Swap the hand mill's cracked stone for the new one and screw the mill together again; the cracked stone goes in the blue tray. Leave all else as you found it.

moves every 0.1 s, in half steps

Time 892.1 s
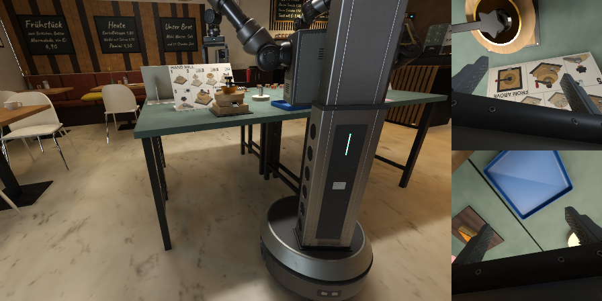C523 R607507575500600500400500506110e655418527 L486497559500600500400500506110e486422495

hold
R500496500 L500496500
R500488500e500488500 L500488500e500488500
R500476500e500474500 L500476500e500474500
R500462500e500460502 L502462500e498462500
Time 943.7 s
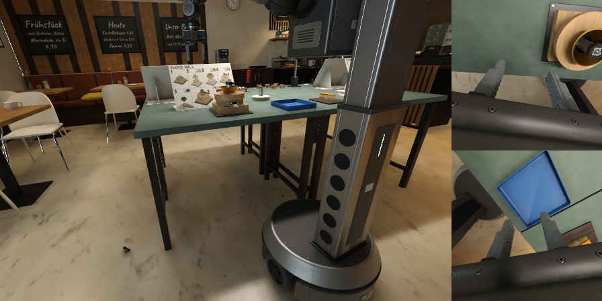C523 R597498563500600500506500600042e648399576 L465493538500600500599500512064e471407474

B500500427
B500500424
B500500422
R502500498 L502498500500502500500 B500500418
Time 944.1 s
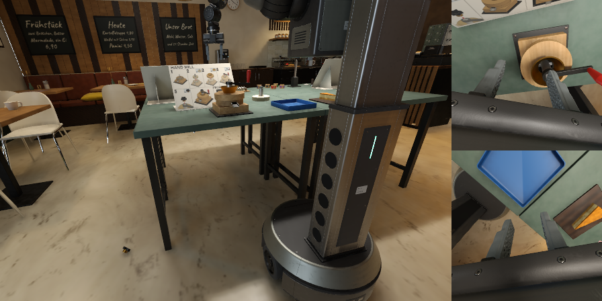C523 R623498564500600500528500596042e675399565 L489493569500600500599500489064e480407505

B500500417
B500500415
B500500414
B500500412
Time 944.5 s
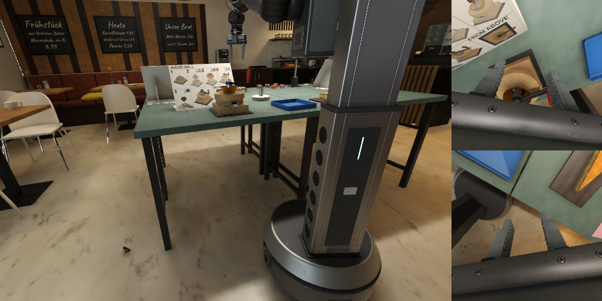C523 R651498558500600500552500586042e702399546 L523493597500600500593500464064e498407537

B500500413
B500500414
R500498498 B500500414
B500500416
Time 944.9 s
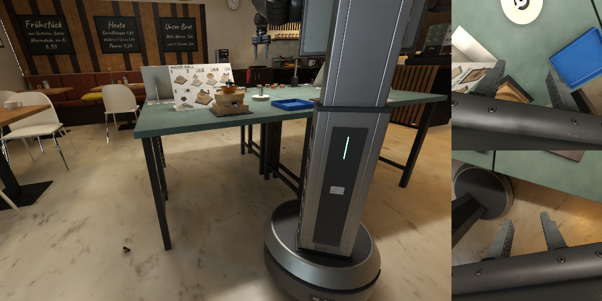C523 R677498545500600500572500570042e723399520 L563493616500600500581500441064e524407564

B500500418
B500500419
B500500422
B500500425
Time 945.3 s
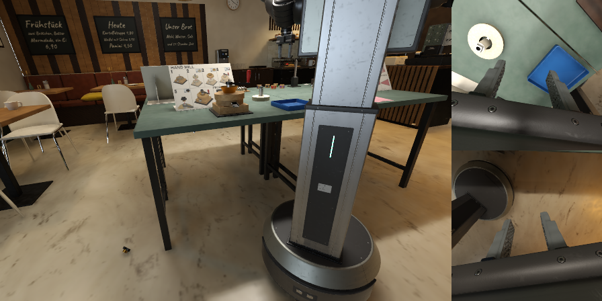C523 R697498527500600500586500551042e736399492 L603493623500600500565500424064e553407583

B500500429
L498500500 B500500433
B500500438
B500500442
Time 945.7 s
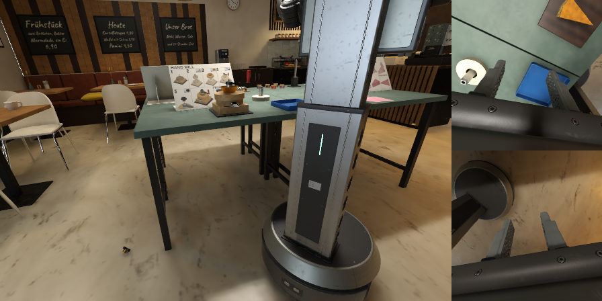C523 R711498509500600500594500533042e742399466 L637493622500600500548500413064e581407592

R498500502 B500500447
L498500500 B500500452
B500500458
B500500464
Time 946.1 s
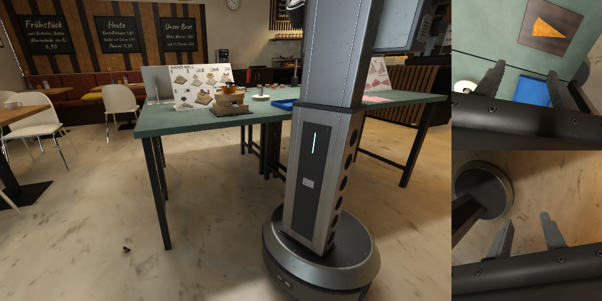C523 R717498495500600500598500520042e743399448 L660493617500600500536500407064e602407596

L498498502500498500500 B500500469
B500500475
L498500500 B500500481
B500500488
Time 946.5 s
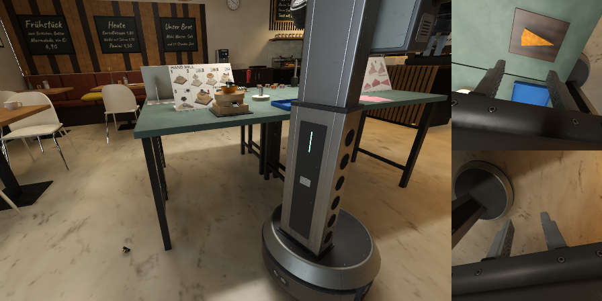C523 R720498488500600500599500513042e742399438 L671493613500600500530500405064e613407596

R498500502 L496500502 B500500494
B499500499
B495500500
R500498500 B489500501
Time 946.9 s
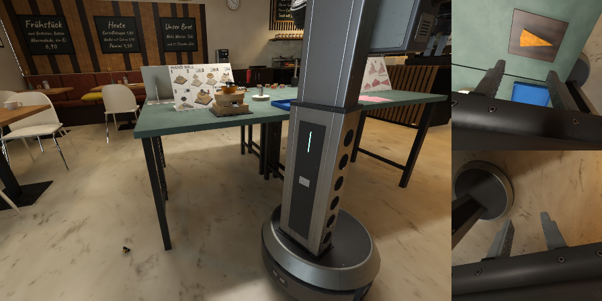C523 R719498487500600500599500512042e741399436 L671493613500600500530500404064e614407596

B483500501
B478500500
B473500500
B469500500
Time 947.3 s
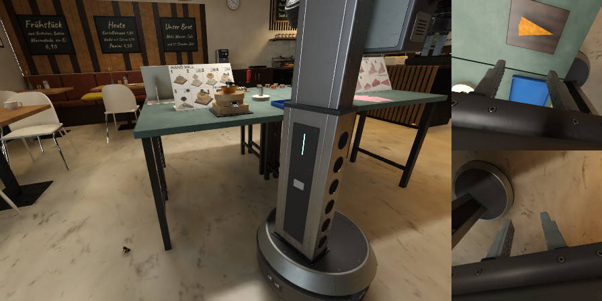C523 R711498481500600500599500512042e734399431 L663493606500600500530500405064e606407590

B464500501
B459500500
B454500500
B451500500
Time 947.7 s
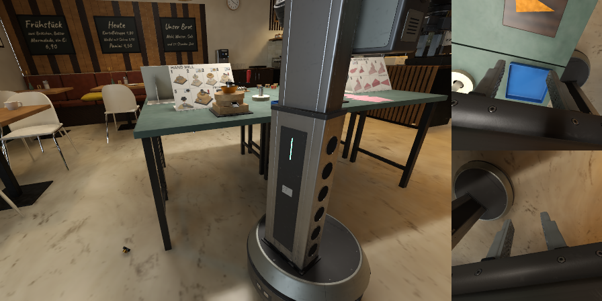C523 R697498471500600500599500512042e720399421 L648493596500600500530500405064e592407580

B447500501
B443500500
B439500500
B436500500
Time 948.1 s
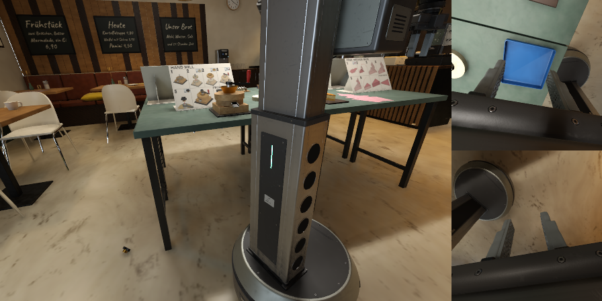C523 R676498456500600500599500512042e700399407 L628493582500600500530500405064e572407566

B434500501
B432500501
B430500500
B427500500
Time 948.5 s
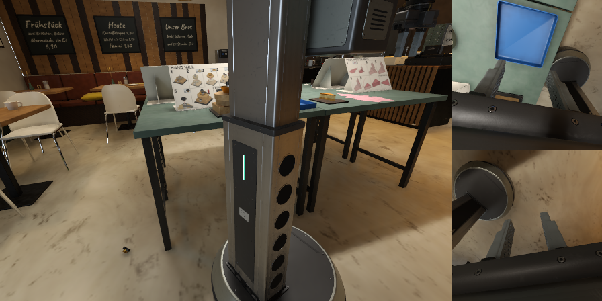C523 R652498439500600500599500512042e677399390 L603493564500600500530500405064e549407549

B426500500
B425500501
B425500500
B424500500
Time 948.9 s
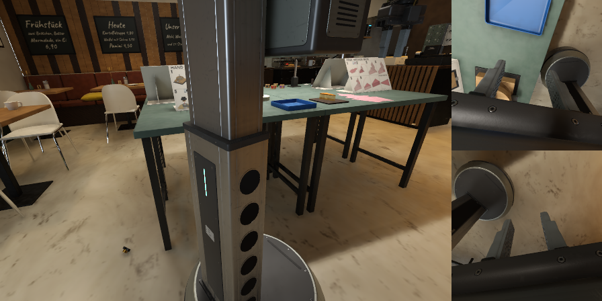C523 R626498420500600500599500513042e651399372 L577493545500600500530500405064e522407531

B425500500
B425500501
B426500501
B426500500
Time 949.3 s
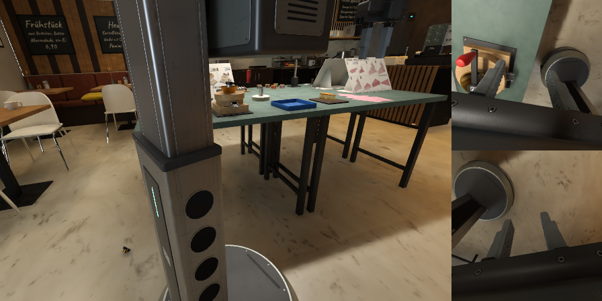C523 R600498401500600500599500513042e624399353 L550493527500600500530500405064e496407512

B429500500
B431500500
B432500501
B435500500
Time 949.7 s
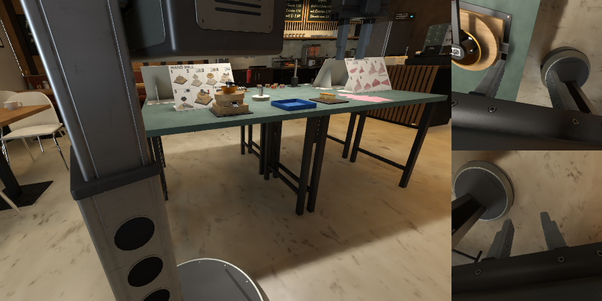C523 R576498384500600500599500513042e600399335 L526493509500600500530500405064e471407494

B438500500
B441500500
B445500501
B450500501
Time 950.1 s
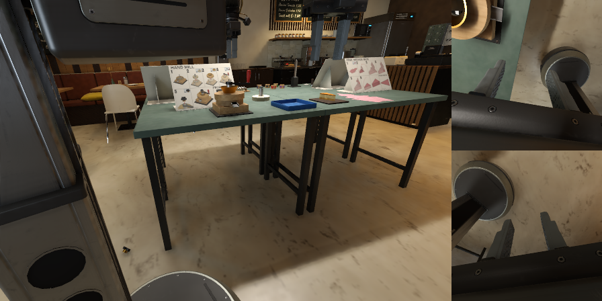C523 R555498370500600500599500513042e580399320 L506493495500600500530500405064e451407479

B453500500
B457500500
B462500500
B467500500
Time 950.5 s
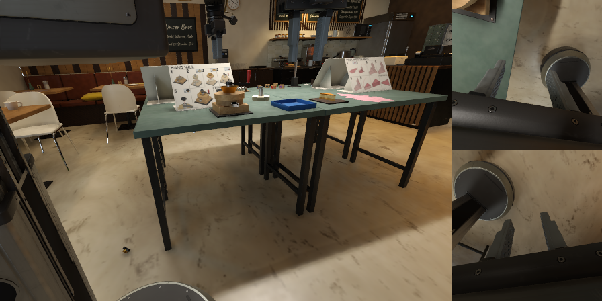C523 R541498359500600500599500513042e564399309 L491493484500600500530500405064e435407468

B472500500
B476500500
B481500500
B487500500
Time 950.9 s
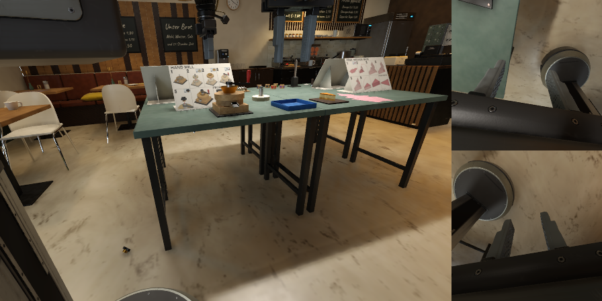C523 R533498354500600500599500513042e556399303 L484493479500600500530500405064e427407462

B492500500
B497500501
B499500506
B500500516
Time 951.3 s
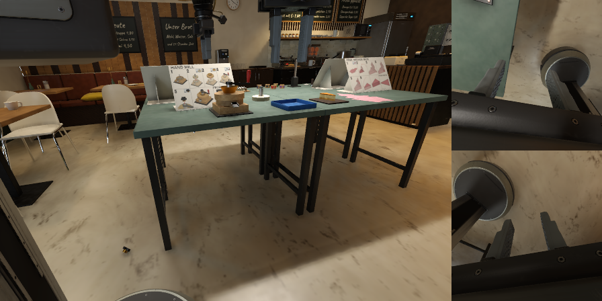C523 R532498354500600500599500514042e554399303 L481493479500600500531500405064e424407461

B500500528
R496498502 L494500502 B501500538
L494500502 B500500548
R498500504 B500500557
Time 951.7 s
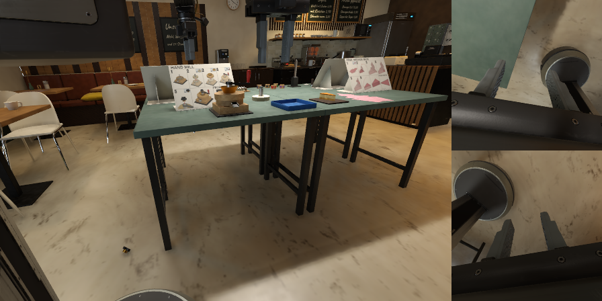C523 R526498367500600500597500526042e555399317 L461493484500600500543500410064e409407460

L498500500 B500500564
B500500570
B500500575
L496498500 B500500579
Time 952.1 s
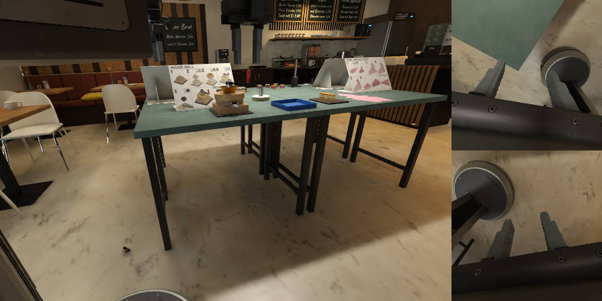C523 R513498387500600500589500546042e552399343 L424493488500600500561500421064e380407453

B500500580
R498500500 B500500580
L500500498 B500500579
B500500576
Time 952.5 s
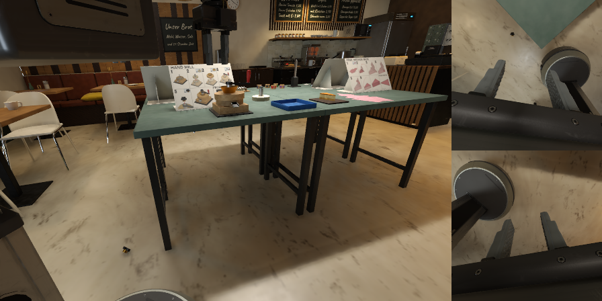C523 R494498406500600500576500565042e542399372 L383493482500600500578500437064e348407438

B500500572
B500500566
B500500558
R504500498 L504498500 B500500550
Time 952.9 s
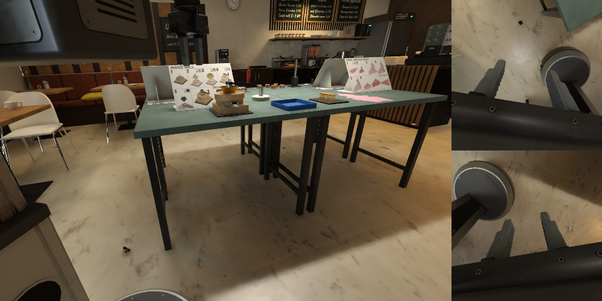C523 R475498417500600500562500579042e528399394 L352493471500600500588500453064e325407420

B500500540
B500500530
L504500500 B500500520
R502500498 L504500500
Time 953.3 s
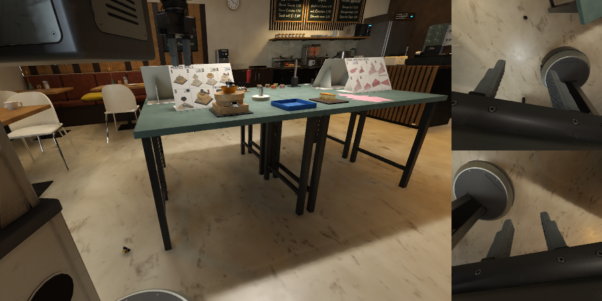C523 R467498421500600500555500583042e521399404 L341493465500600500592500461064e316407410

hold
R504500498 L504498500
hold
hold
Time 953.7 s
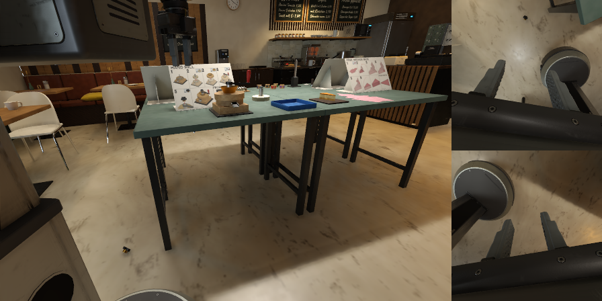C523 R468498420500600500555500583042e521399404 L341493465500600500592500460064e316407410

hold
hold
R500502500 L500502500
R502508500e500508500 L502508500e500508500
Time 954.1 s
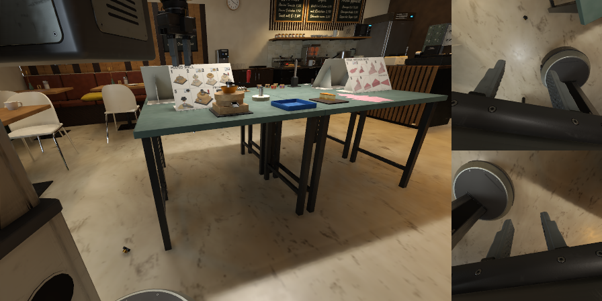C523 R468498420500600500555500583042e521399404 L341493465500600500592500460064e316407410

R500516500e500516500 L502516500e500516500
R500524500e500524500 L500524500e500524500
R500530500e500530500 L500530500e500530498
R500536500e500538498 L500536500e500538498
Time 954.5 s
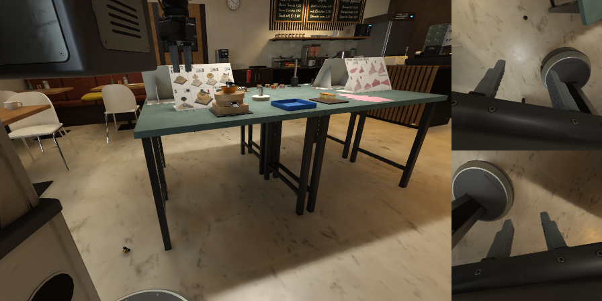C523 R468504420500600500555500583042e521404404 L341499465500600500592500460064e316411411

R500544498e500544498 L500542498e500544498
R500548500e500548500 L500548500e498548500
R500556500e500552504 L500554500e498552502
R500558500e500556506 L500560500e498554504
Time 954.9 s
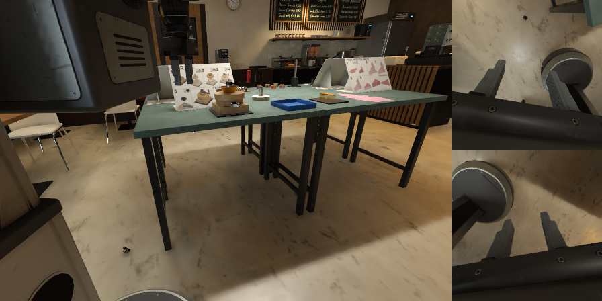C523 R468514420500600500555500583042e521413404 L341509465500600500592500460064e316420411

R500552500e500552504 L500554500e498550502
R500544500e500546500 L500546500e500544500
R500542500e500544498 L500540500e500544498
R500546498e500546500 L500544498e500548500
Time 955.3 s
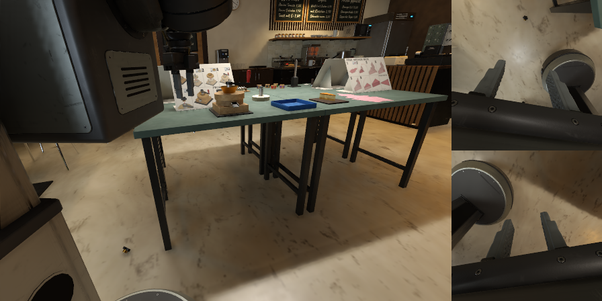C523 R468523420500600500555500583042e521423404 L341518465500600500592500460064e316430411

R500546500e500546500 L500544500e500546500
R500546500e500546500 L500546500e500546500
R500546500e500546500 L500546500e500546500
R500544500e500544500 L500544498e500546500
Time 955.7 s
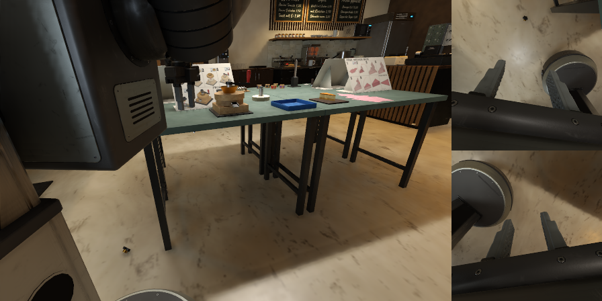C523 R468531420500600500555500583042e521432404 L341526465500600500592500460064e316439411

R500546500e500546500 L500546498e500546500
R500546500e500546500 L500546500e500546500
R502544500e500546500 L500544500e500544500
R502542500e500542500 L500542500e500542500
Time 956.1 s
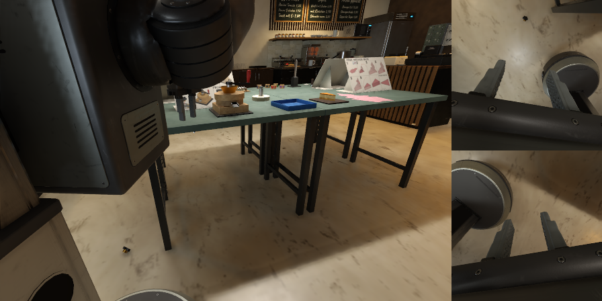C523 R468541421500600500555500583042e521441404 L341536465500600500592500460064e316448411

R500544498e500542500 L500542500e500542500
R500544498e500544500 L500544500e500544500
R500542500e500544500 L500544500e500544500
R500542500e500544500 L500544500e500544500
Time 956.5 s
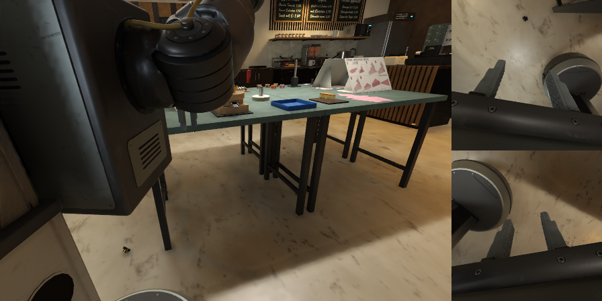C523 R468550420500600500555500583042e521450404 L341545465500600500592500460064e316457411

R500544500e500544500 L500542500e500544500
R500544500e500544500 L500542500e500544500
R500542500e500542500 L500542500e500542500
R500542500e500542500 L500542500e500542500
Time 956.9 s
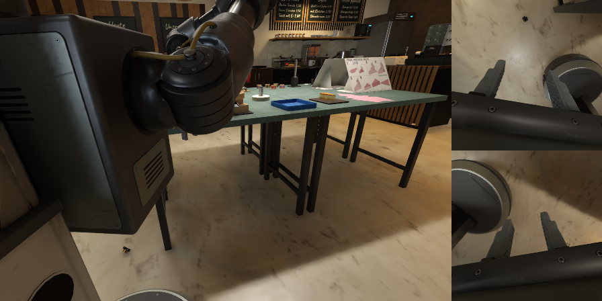C523 R468558420500600500555500583042e521458405 L341553465500600500592500460064e316465411

R500542500e500544500 L500542498e500544500
R500542500e500544498 L500542500e500544500
R500544500e500544498 L500544500e500546500
R500546500e500546500 L500546500e500546500
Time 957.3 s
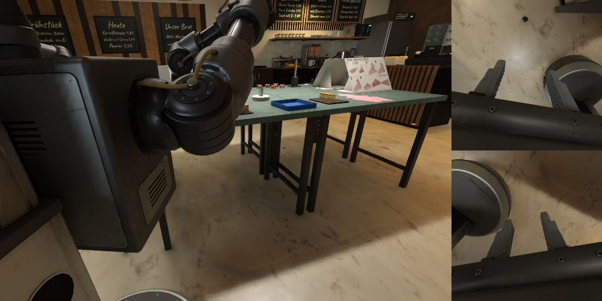C523 R468567420500600500555500583042e521467404 L341562465500600500592500460064e316474411

R500548498e500546502 L500548500e500546500
R500544500e500544500 L500544500e500544500
R500542500e500544498 L500542500e500544500
R500544500e500546498 L502544500e500544500
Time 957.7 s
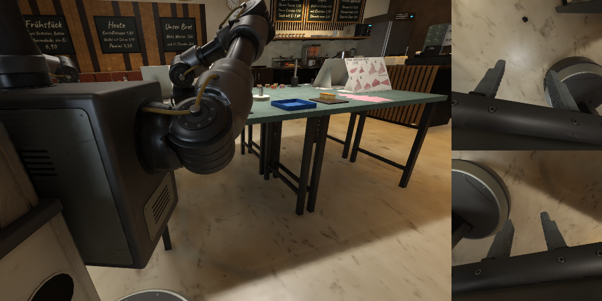C523 R468576420500600500555500583042e521476404 L341571465500600500592500460064e316483411

R500548498e500548500 L500546498e500546500
R500548500e500546500 L500546498e500546500
R500546500e500546500 L500546500e500546500
R500544500e500546500 L500546500e500546500
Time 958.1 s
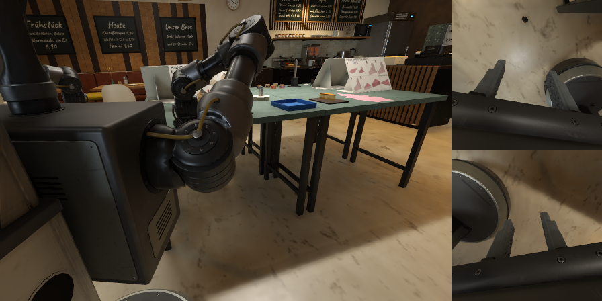C523 R468585420500600500555500583042e520485404 L341580465500600500592500460064e316492411

R500546500e502546500 L500546500e500546500
R500546500e500546500 L500546500e500546500
R500542500e500544498 L500542500e500544500
R500536500e500538496 L500536500e500540498
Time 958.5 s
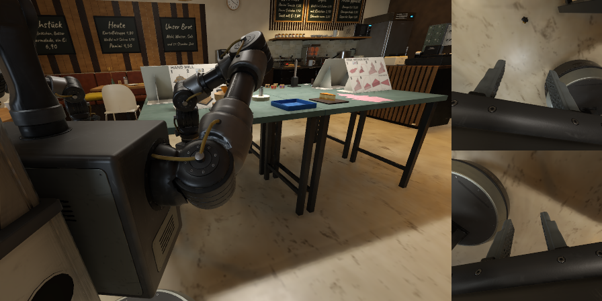C523 R468594420500600500555500583042e521494404 L341589465500600500592500460064e316501411

R500528500e502534494 L502528500e502534498
R500522500e502524496 L500522500e502526498
R500516498e500516498 L500516498e500516500
hold
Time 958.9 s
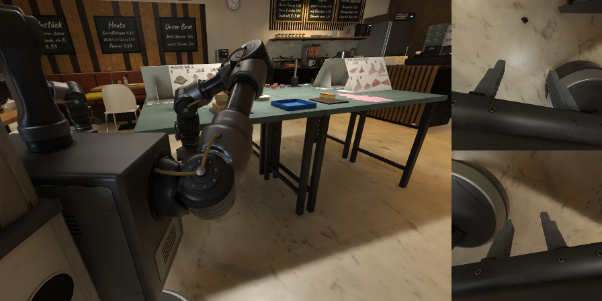C523 R468598420500600500555500583042e521499404 L341593465500600500592500460064e316506410

hold
L500500500
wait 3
R502504500 L500504500
R502510500e500510500 L500510500e500512500
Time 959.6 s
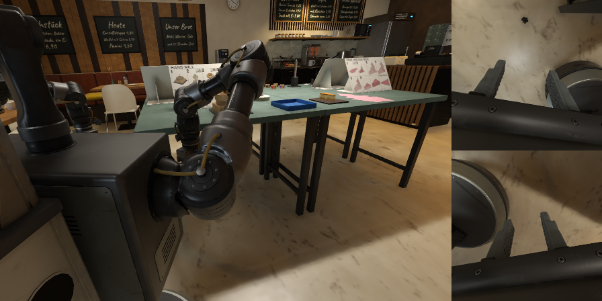C523 R468598420500600500555500583042e521499404 L341593465500600500592500460064e316507410

R500518500e500520500 L500518500e500520500
R500526500e500528498 L500526500e500528500
R500534500e500534500 L500534500e500534500
R500542500e500542500 L500542500e500542500
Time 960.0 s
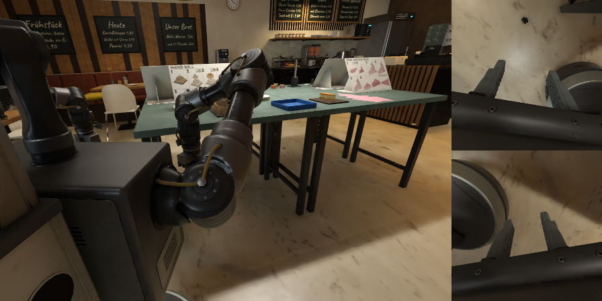C523 R468604420500600500555500583042e521504404 L341599465500600500592500460064e316512410

R500548500e500548502 L500550500e500548500
R500556500e500554504 L500556500e498552502
R500556500e500554506 L500556500e498552502
R500552500e500550504 L500550500e498548502
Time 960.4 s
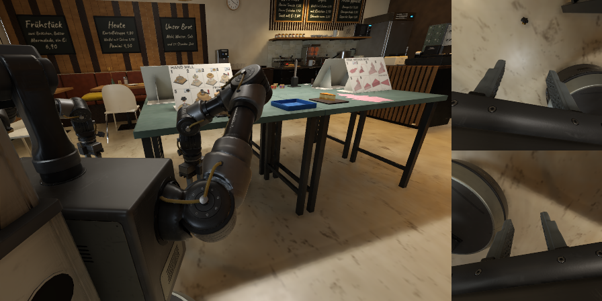C523 R468615420500600500555500583042e521514404 L341610465500600500592500460064e316521411

R500544500e500544500 L500544500e500544500
R500544500e500544500 L500542500e500544500
R500542500e500542498 L500542500e500544498
R500544500e500544498 L500544500e500546500
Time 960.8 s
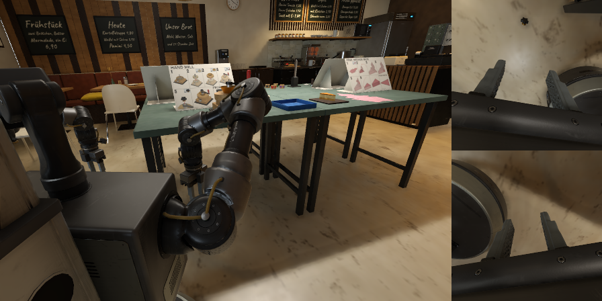C523 R468624420500600500555500583042e521523405 L341619465500600500592500460064e316530411

R500544500e500546500 L500546500e500546500
R500546500e500546500 L500544500e500546500
R500546500e500546500 L500546500e500546500
R500546500e500546500 L500546498e500546500
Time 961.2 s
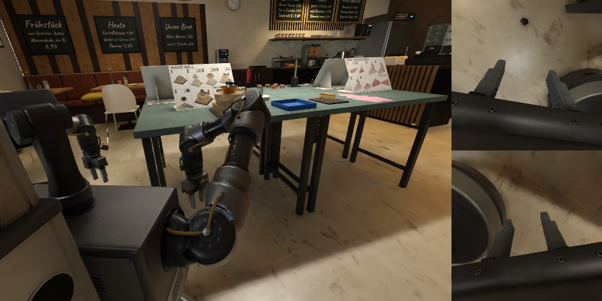C523 R468633420500600500555500583042e521532404 L341628465500600500592500460064e316539411

R500544500e500546500 L500544498e500544500
R500546500e500546500 L500546500e500544500
R500546500e500546500 L500544500e500546500
R500548500e500546500 L500548500e500548500
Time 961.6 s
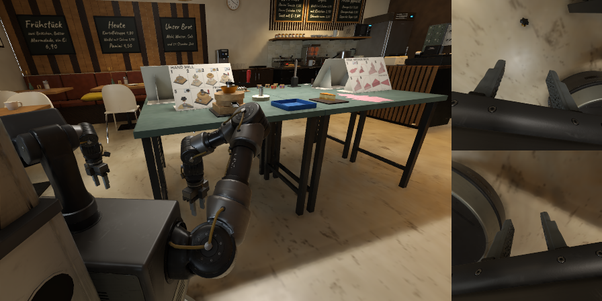C523 R468642420500600500555500583042e521541405 L341637465500600500592500460064e316548411

R500546500e500546500 L500546500e500548500
R500546500e500548500 L500548500e500548500
R500544500e502546498 L502544500e500546500
R500546500e500546500 L500546500e500546500
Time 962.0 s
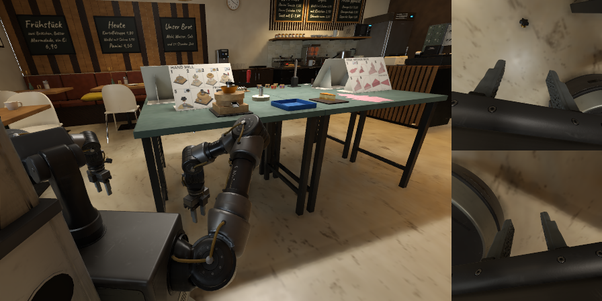C523 R468651420500600500555500583042e521551404 L341646465500600500592500460064e316558411

R500544500e500544498 L500542500e500544500
R500548498e500546500 L500548500e500546500
R500548498e500548500 L500548500e500548500
R500546500e500548500 L500546500e500548500
